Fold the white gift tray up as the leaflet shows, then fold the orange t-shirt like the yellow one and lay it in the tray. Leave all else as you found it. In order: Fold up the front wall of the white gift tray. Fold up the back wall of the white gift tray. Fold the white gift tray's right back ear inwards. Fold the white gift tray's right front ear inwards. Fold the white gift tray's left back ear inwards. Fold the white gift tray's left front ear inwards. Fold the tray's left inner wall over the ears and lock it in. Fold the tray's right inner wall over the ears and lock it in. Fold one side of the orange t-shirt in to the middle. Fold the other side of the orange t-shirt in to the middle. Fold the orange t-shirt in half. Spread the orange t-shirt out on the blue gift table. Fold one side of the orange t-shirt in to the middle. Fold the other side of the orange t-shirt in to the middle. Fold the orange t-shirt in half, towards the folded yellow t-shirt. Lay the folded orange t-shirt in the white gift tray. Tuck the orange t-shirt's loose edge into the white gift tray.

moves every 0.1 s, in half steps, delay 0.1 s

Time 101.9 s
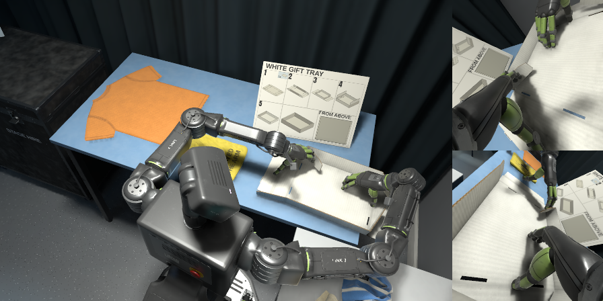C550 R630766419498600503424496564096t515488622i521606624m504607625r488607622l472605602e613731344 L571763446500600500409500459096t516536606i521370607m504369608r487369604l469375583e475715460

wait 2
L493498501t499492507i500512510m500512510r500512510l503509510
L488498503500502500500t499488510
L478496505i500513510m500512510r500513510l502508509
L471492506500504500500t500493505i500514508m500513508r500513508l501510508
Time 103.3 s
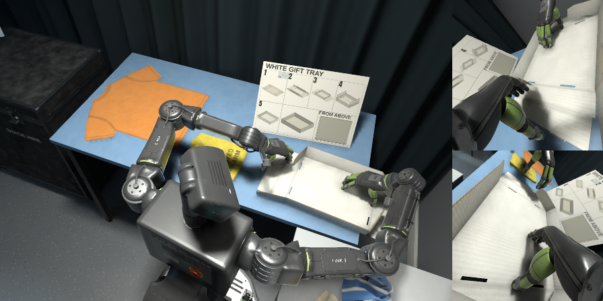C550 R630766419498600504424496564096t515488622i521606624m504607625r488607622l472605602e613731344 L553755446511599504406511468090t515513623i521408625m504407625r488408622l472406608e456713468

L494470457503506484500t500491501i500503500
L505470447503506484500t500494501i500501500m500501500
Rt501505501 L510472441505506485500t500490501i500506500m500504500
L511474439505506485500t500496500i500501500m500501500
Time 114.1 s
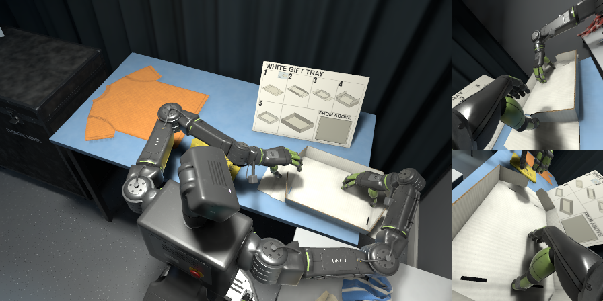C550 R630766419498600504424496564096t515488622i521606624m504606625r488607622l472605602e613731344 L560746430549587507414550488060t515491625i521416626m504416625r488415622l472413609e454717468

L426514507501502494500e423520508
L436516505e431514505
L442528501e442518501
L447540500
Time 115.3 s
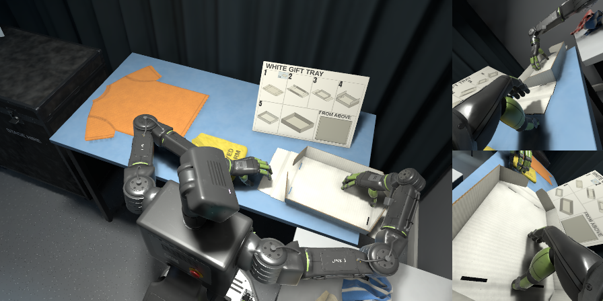C550 R630766419498600504424496564096t515488622i521606624m504606625r488607622l472605602e613731344 L537762431553585507416553489060t515491625i521416626m504416625r488415622l472413609e428733469

hold
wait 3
R498514499496498500500
R498512499497498505500
R501512498498500508500
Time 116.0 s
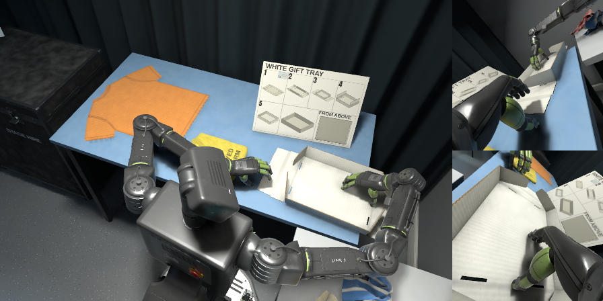C550 R630766419497600504423495564096t515488622i521606624m503606626r488607622l472605602e613732344 L537762431553585507416553489060t515491625i521416626m504416625r488415622l472413609e428733469

R501512498500500509500t501505501m501495501
R501512498502500510500
R501510498503500512500m501496500
R501510498503500512500m501497500
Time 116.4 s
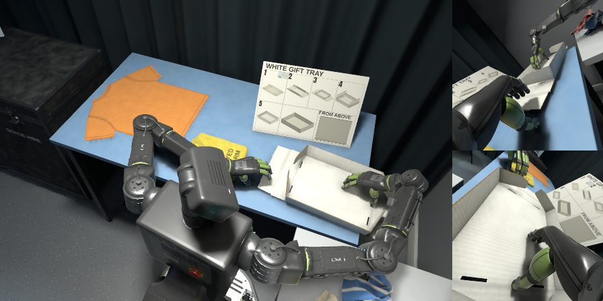C550 R630766419491600505424490564096t515488622i521606624m504604626r488607622l472605602e613732345 L537762431553585507416553489060t515491625i521416626m504416625r488415622l472413609e427733469

R501512498
R498512499501500507500m500498500
Rm500499500
hold
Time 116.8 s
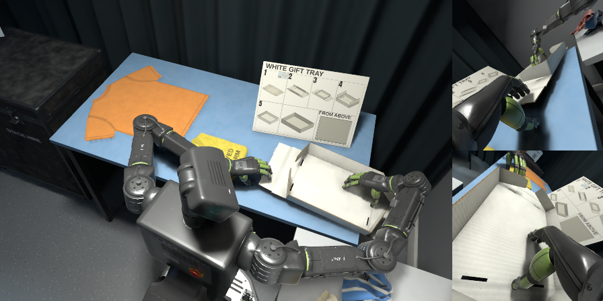C550 R630765419487599506424486564096t515488622i521606624m505604626r488607622l472605602e613732346 L537762431553585507416553489060t515491625i521416626m504416625r488415622l472413609e428733469

hold
Rm499500500
hold
Rt502504501m500501500
Rm500501500
hold
Rm500502500
hold
Rm499503500
hold
hold
Rt503504501m500502500
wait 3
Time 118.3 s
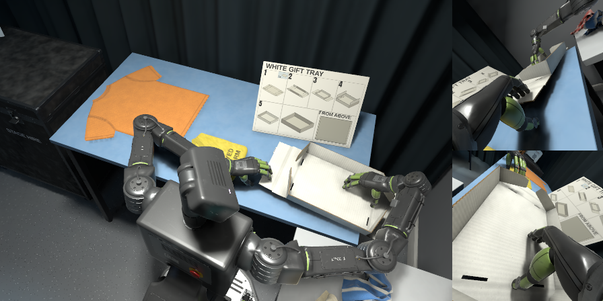C550 R630765419487599506424486564096t515489622i521606624m504607625r488607622l472605602e613732346 L537762431552585507416553489060t515491625i521416626m504416625r488415622l472413609e428733469

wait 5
Rm500501501
Rt503504501
hold
hold
Rt504504501
hold
L504498500
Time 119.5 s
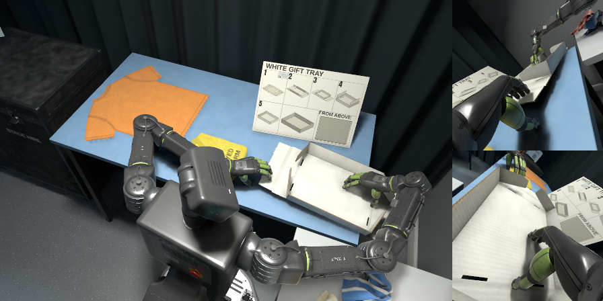C550 R630765419487599506424486564096t515489622i521606624m504606626r488607622l472605602e613732346 L537762431552585507416553489060t515491625i521416626m504416625r488415622l472413609e428733469

Rm500502499 L513498500
L525500498
L535500496
Rm500501500 L534498498
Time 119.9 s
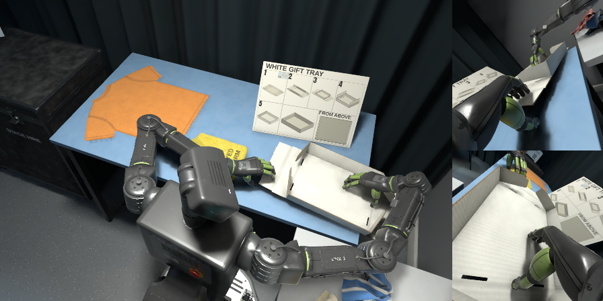C550 R630765419487599506424486564096t515489622i521606624m504607625r488607622l472605602e613732346 L541762431552585507416553489060t515491625i521416626m504416625r488415622l472413609e431733470

L529498498
R496512500499500502500 L518498500
R496514500498500499500 L509498500
R493516501496500494500m499500500
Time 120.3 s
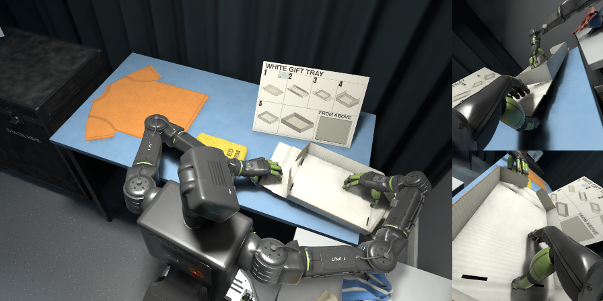C550 R630765419488599506424487564096t515489622i521606624m504607625r488607622l472605602e613732346 L547762430552585507416553489060t515491625i521416626m504416625r488415622l472413609e438734470

R493518501494500489500
R493520501493500486500m499499500 Lt501499500
R493520501493500486500m500499501 L500496500
R493520501493500490500 L501494498
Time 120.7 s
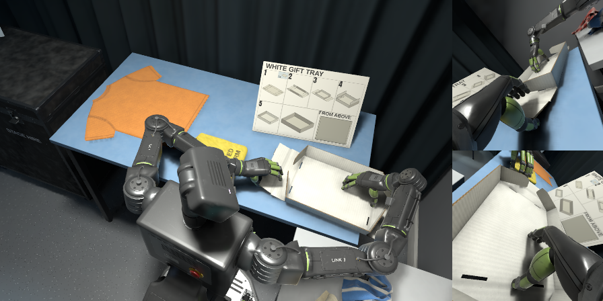C550 R630766419498600503423496564096t516489622i521606624m504607624r488607622l472605602e613732345 L547762430553585507416553489061t514492625i521416626m504416625r488415622l472413609e438734470

R496518500495502496500 L503490499
Rm500499502 L504482500
L507474499t501498499
R498520499t501502500 L507472499
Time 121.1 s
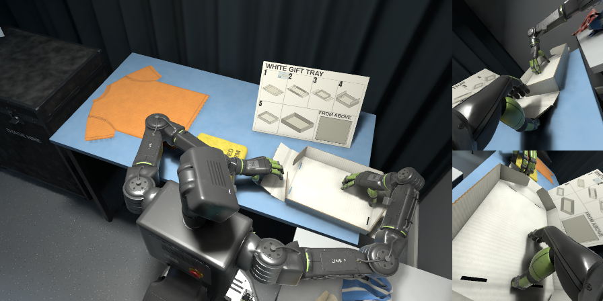C550 R630766419500600503424498564096t517491623i521606624m504606624r488607622l472605602e613732344 L548759430553585507416553490061t515492625i521416626m504416625r488415622l472413609e439732470

L509474500
Rm499499502 L507480499t501497500
Rt500502501 L505488498
L504492500
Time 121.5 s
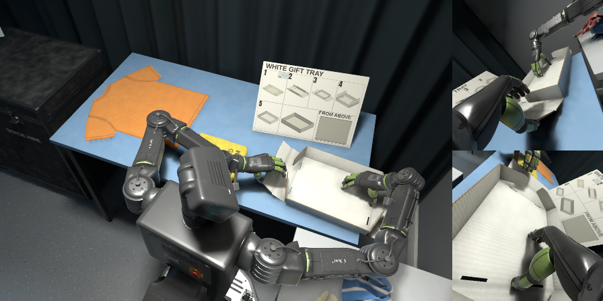C550 R630766419500600503424497564096t517491622i521606624m504607625r488607622l472605602e613732344 L549754429553585507416553490061t515492624i521416626m504416625r488415622l472413609e441728470

Rm499499502 Lt501497501
hold
L499500502t501496501
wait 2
Rt500502500 Lt501496500
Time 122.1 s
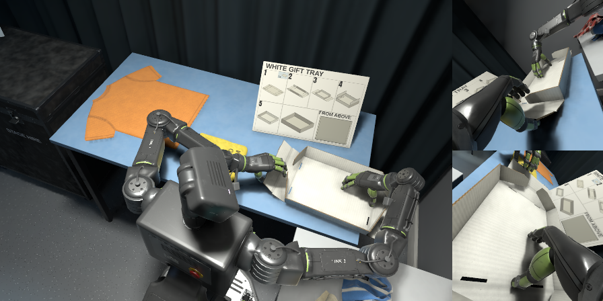C550 R629766419499600504424497564096t517490623i521606624m504606625r488607622l472605602e613732344 L549754429553585507416553490060t515491624i521416626m504416625r488415622l472413609e442728470

Rm500500502
Lt501496500
hold
Rt499502500
hold
Rm499500501
hold
hold
Rt499502501
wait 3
Rm500501500
hold
hold
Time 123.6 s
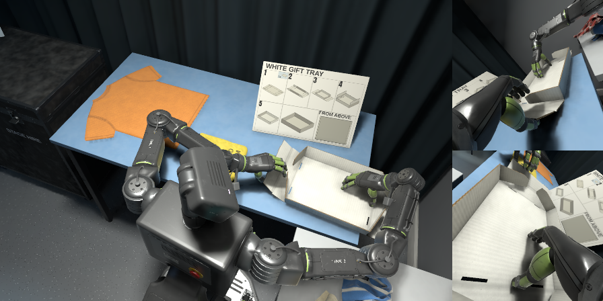C550 R630766419499600504424497565096t517491623i521606624m504606625r488607622l472605602e613732343 L549754429553585507416553490060t515491624i521416626m504416625r488415622l472413609e442728470

R498520499493498497500
hold
Rt498502500
R497520501
Rm501500502
L502496501
L504492502
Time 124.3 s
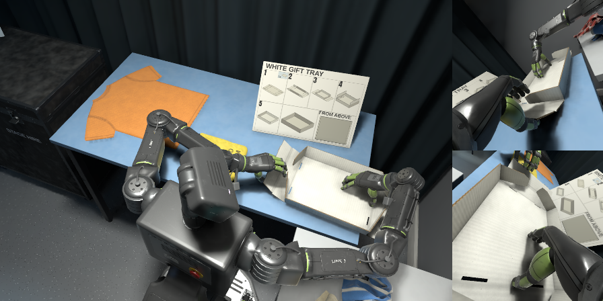C550 R630766419500600503424498564096t516491623i521606624m504607625r488607622l472605602e613732344 L549754429552585507416553490060t515491624i521416626m504416625r488415622l472413609e442728470

L509482500
L514474498
L519472498500502500500
L522472495499504502500t500497500
